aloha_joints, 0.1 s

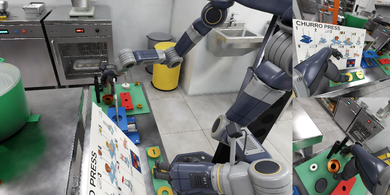R joints 36 36 -62 83 -5 -90 88, 560 -259 95, 14 7 -99, 47 -88 1, 72, tips 15 3 124, 24 90 126, 6 91 125, -10 40 67, -22 39 60. L joints -3 17 64 106 48 -115 -16, 387 285 192, 7 -74 -67, -100 -9 0, 67, tips 15 -6 125, 24 -87 125, 6 -87 125, -10 -40 66, -21 -39 59. Torso joints 615. Base. Camera 532 580 643, -17 -79 -59, -98 18 4
[-0.049, 0.292, 1.123, 1.856, 0.831, -2.013, -0.286, 0.70, 0.015, -0.006, 0.125, 0.024, -0.087, 0.125, 0.006, -0.087, 0.125, -0.010, -0.040, 0.066, -0.021, -0.039, 0.059, 0.623, 0.632, -1.083, 1.450, -0.090, -1.578, 1.542, 0.75, 0.015, 0.003, 0.124, 0.024, 0.090, 0.126, 0.006, 0.091, 0.125, -0.010, 0.040, 0.067, -0.022, 0.039, 0.060, 0.615, 0.000, 0.000, 0.000]

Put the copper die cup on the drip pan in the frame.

[-0.051, 0.291, 1.124, 1.857, 0.831, -2.011, -0.285, 0.70, 0.015, -0.006, 0.125, 0.024, -0.088, 0.125, 0.006, -0.087, 0.125, -0.010, -0.040, 0.066, -0.021, -0.039, 0.059, 0.620, 0.623, -1.086, 1.432, -0.099, -1.557, 1.551, 0.75, 0.015, 0.003, 0.124, 0.024, 0.090, 0.126, 0.006, 0.091, 0.125, -0.010, 0.040, 0.067, -0.021, 0.039, 0.059, 0.615, 0.000, 0.000, 0.000]
